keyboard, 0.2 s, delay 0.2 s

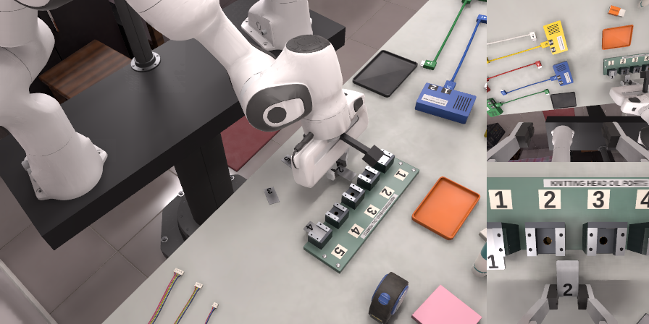R 102 747 581, 19 97 -17, -66 -1 -75, 21. L 369 441 713, 0 100 0, -75 0 -66, 80. Camera 1578, -9 77 63, 99 11 0

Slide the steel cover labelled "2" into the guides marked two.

R> x21
